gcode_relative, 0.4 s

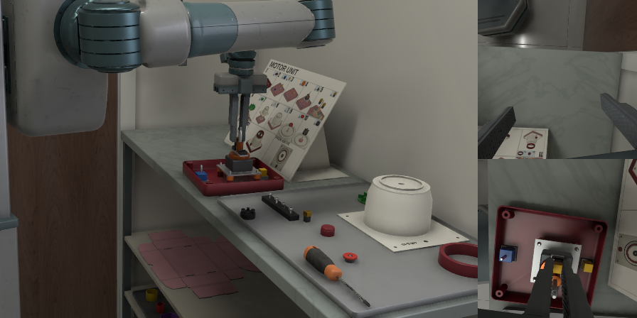R 581 74 117, 0 0 -100, 96 -27 0, 13. L 595 446 267, 0 0 -100, 0 100 0, 128. Base. Camera -429 -1273 554, 58 76 -28, 81 -59 5

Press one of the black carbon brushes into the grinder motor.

T1 G91 G1 X-1.5 Y-1.4 Z14.6 A0.0 B0.0 C0.0 S0.0
